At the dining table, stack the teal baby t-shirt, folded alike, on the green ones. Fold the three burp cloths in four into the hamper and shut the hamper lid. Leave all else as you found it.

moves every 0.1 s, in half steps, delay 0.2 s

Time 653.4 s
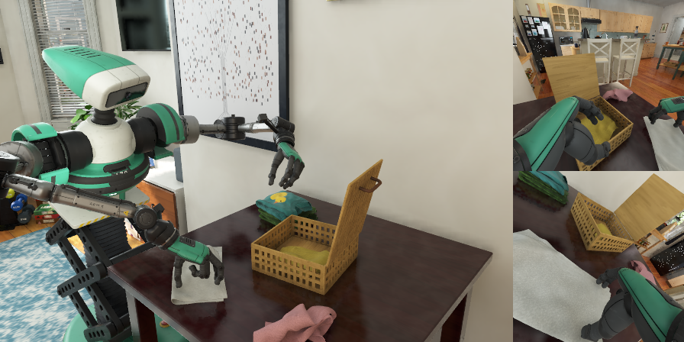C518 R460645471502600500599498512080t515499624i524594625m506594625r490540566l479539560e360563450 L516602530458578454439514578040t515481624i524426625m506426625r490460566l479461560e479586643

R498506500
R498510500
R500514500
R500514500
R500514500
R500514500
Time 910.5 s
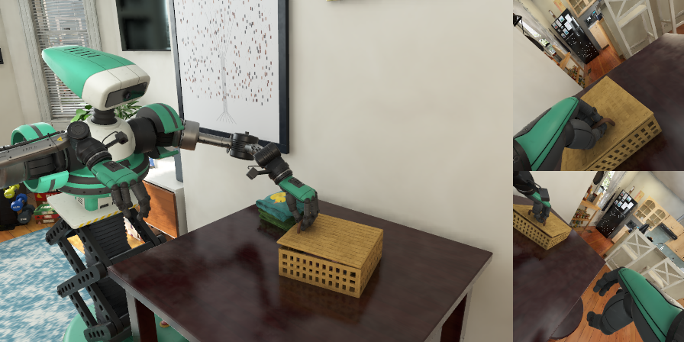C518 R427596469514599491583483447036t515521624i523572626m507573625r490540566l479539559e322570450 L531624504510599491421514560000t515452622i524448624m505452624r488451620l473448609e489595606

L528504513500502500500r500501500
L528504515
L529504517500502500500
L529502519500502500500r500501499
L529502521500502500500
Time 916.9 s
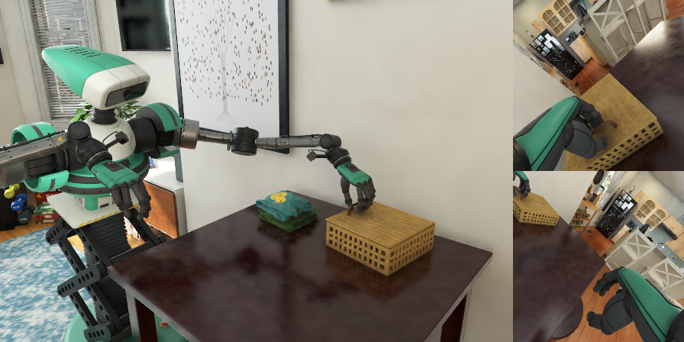C518 R427596469514599491583483447036t515521624i523572626m507573625r490540566l479539559e322569450 L575625534507599488444514582021t515471624i521435625m504435625r487435622l473432609e490591606

Lt500502500i500498500m500498500r500498500l500498500
L500498500t500505500i500495500m500495500r500495500l500495500
L500494500t501502500i500498500m500498500r500498500l500498500
L500492500t501506500i500494500m500494500r500494500l500494500
L500492500t500502500i500499500m500498500r500498500l500499500
L500492500t500507500i500494500m500494500r501494500l500494500
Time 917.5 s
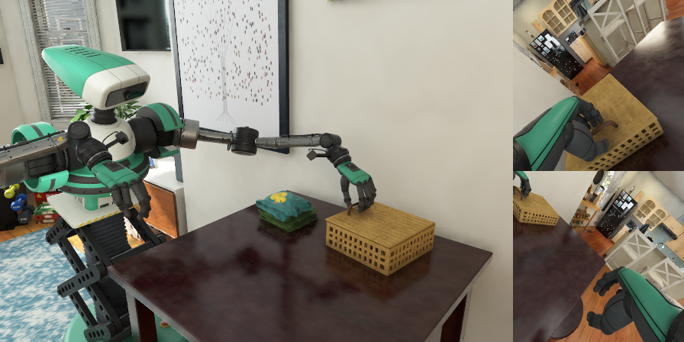C518 R427596469514599491583483447036t515521624i523572626m507573625r490540566l479539559e322569450 L575624534507599488444514582031t515476625i521430626m504430625r487430622l473427609e490591606

L500488500t500502500i500499500m500499500r501499500l500499500
L500482502t500507500i500493500m500494500r500494500l500494500
L500476502t500502500i500498500m500498500r500498500l500499500
L500468500t500506500i500494500m500493500r500493500l500493500
L498466500t500506500i500494500m500494500r500494500l500494500
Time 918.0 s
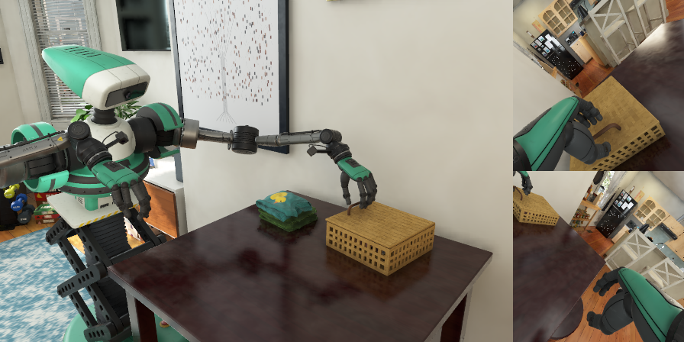C518 R427596469514599491583483447036t515521624i523572626m507573625r490540566l479539559e322569450 L575621534507599488444514582042t515482625i521425626m504425625r488424622l473422609e491589606

L498478500
hold
hold
hold
Rt500494500i500506500m500506500 L490494500500498500500t500505500i500495500m500495500r500495500l500495500
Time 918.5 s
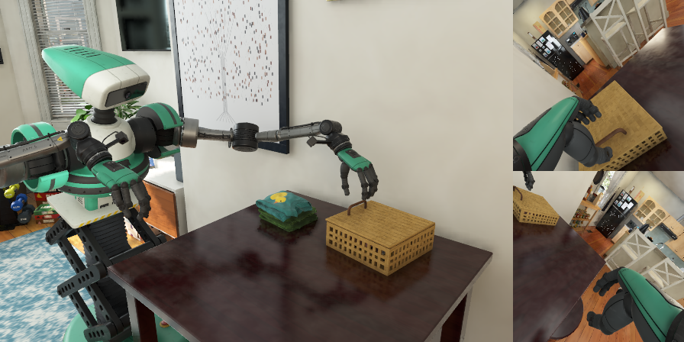C518 R427596469514599491583483447036t515521624i523572626m507573625r490540566l479539559e322569450 L575614534507599488444514582058t515489625i521417626m504417625r488416622l473414609e491587606

Rt500489500i500511500m500511500 L478484498t500510500i500490500m500490500r500489500l500491498
Rt500484500i500516500m500515500 L468474498500498498500t500515500i500486500m500485500r500486500l500489496e498490534
Rt500483500i500517500m500517500 L458468498500496500500t500517499i500487500m500483500r500487500l499489495
Rt500482500i500515500m500517500 L450464497500496500500t500513498i500490499m500487500r500488500l499490495
Rt500483499i500513500m500517500 L446466496500496500500i500493498l499493497
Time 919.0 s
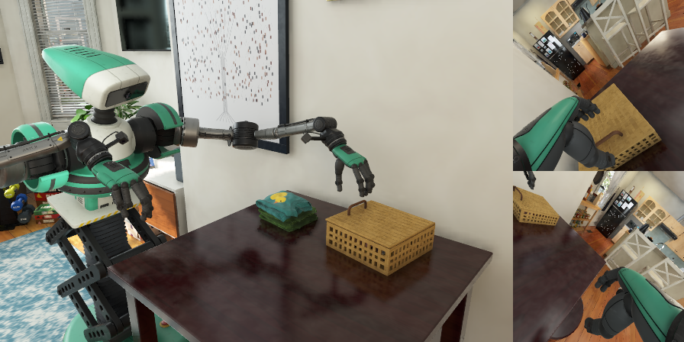C518 R427596469514599491583483447057t515511624i523583626m507583625r490540566l479539559e322569450 L571611534508599489443514581078t515500625i521406626m504407626r487406622l473405607e491586610

Ri500508499 L444470496500496500500l499496498
Rt500494499i500507499 L442476496500496500500
L440482495500496502500r500499500l500499499
L440486495
L438486495
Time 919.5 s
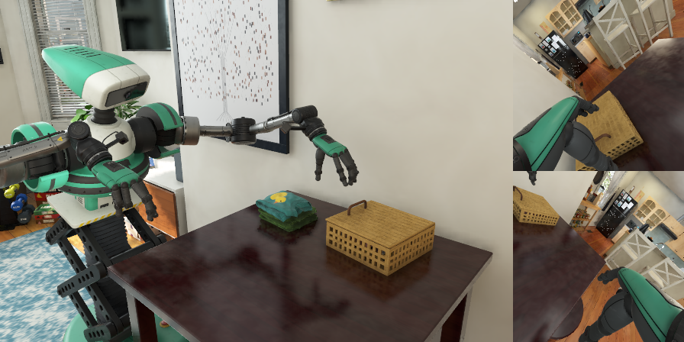C518 R427596469514599491583483447096t515488623i524605625m507606626r490540566l479539559e322569450 L555601533510599489439515578096t515512623i521398625m504394626r487394622l472396602e489585621

L438486493502498500500
L438488493
L438488493500498502500
L436490495500498502500
L436490495500498500500
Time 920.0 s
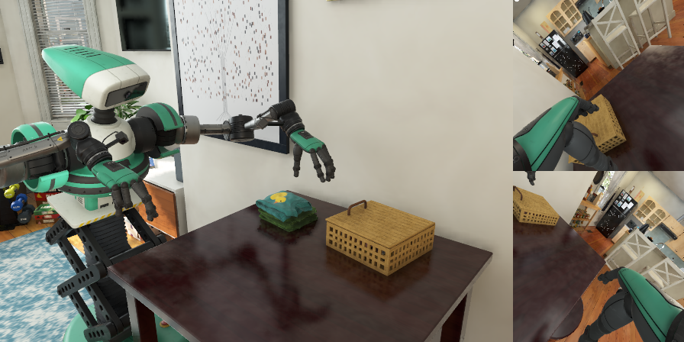C518 R427596469514599491583483447096t515487623i523604625m507606626r490540566l479539559e322569450 L538597531509599490438514577096t515512623i521398625m504394626r487393622l473399604e487584627

L436490493500498500500
L434492492500498502500e499488504
L432494492500498502500
L432494492500498500500
L432494492500498500500
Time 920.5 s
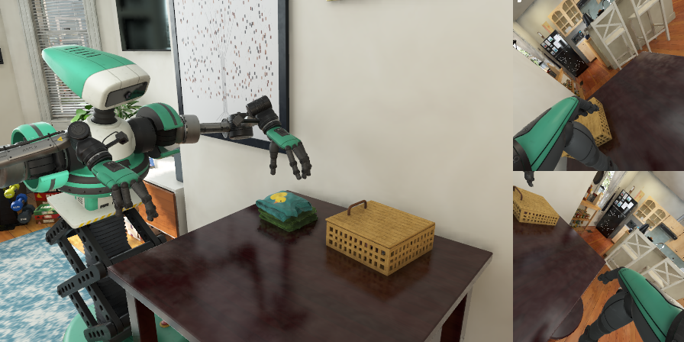C518 R427596469514599491583483447096t515487623i523604625m507606626r490540566l479539559e322569450 L522594529509599489436514575096t515512623i521398625m504394626r487393622l473399604e486582631

L432494492
L431496490502498502500
L431498490
L435498490500498500500
L440500493500498500500
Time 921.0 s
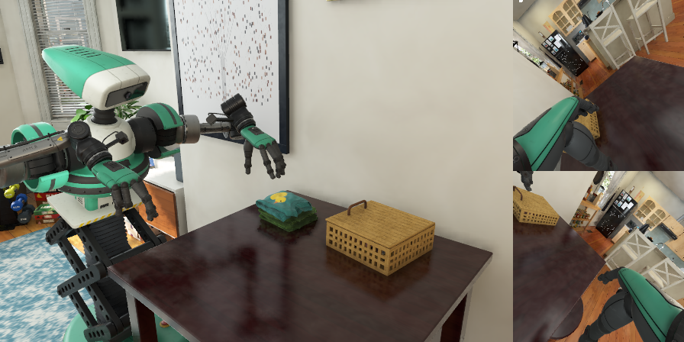C518 R427596469514599491583483447096t515487623i523604625m507606626r490540566l479539559e322570450 L501592526509599490434514574096t515512623i521398625m504394626r487393622l473399604e486581629

L452502495
L464502496
L482502497
L494502499
hold
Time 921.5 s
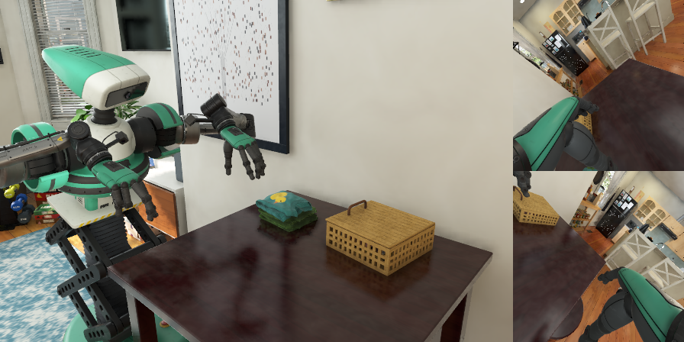C518 R427596469514599491583483447096t515487623i523604625m507606626r490540566l479539559e322570450 L488592525510599490433514573096t515512623i521398625m504394626r487393622l473399604e488582624

hold
L500502500500498500500
hold
L500502500500500500500
hold
hold
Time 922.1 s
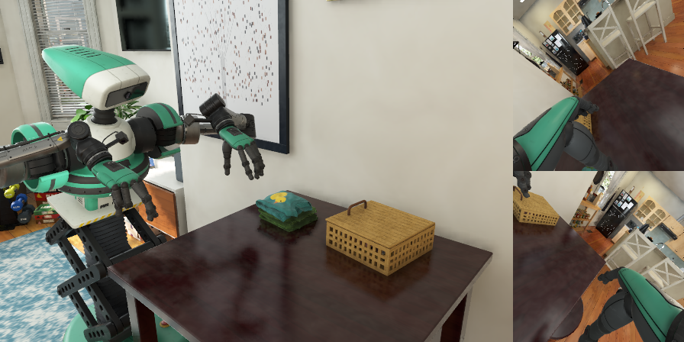C518 R427596469514599491583483447096t515487623i523604625m507606626r490540566l479539559e322570450 L488592524510599490433514573096t515512623i521398625m504394626r487393622l473399604e488582623

hold
hold
hold
hold
hold
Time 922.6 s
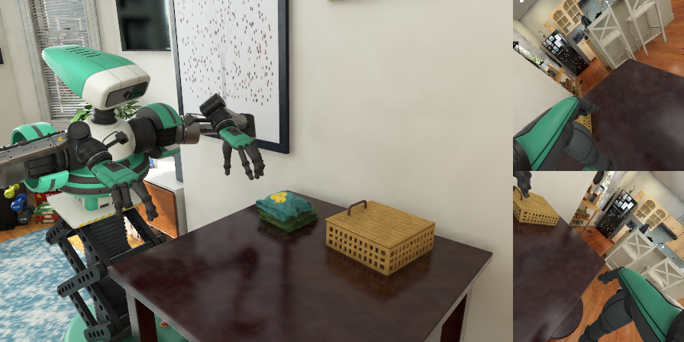C518 R427596469514599491583483447096t515487623i523604625m507606626r490540566l479539559e322570450 L488592524510599490433514573096t515512623i521398625m504394626r487393622l473399604e488582623

hold
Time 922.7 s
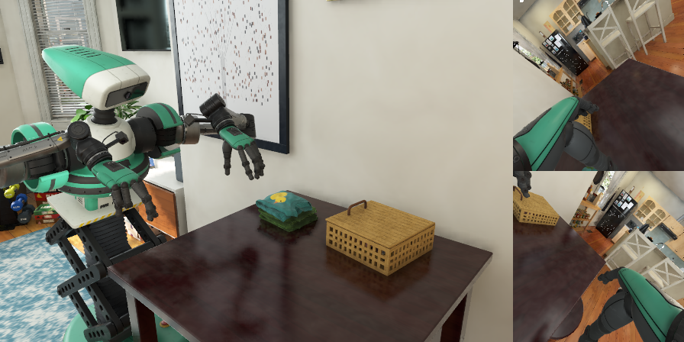C518 R427596469514599491583483447096t515487623i523604625m507606626r490540566l479539559e322570450 L488592524510599490433514573096t515512623i521398625m504394626r487393622l473399604e488582623

hold
hold
hold
hold
hold
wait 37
done
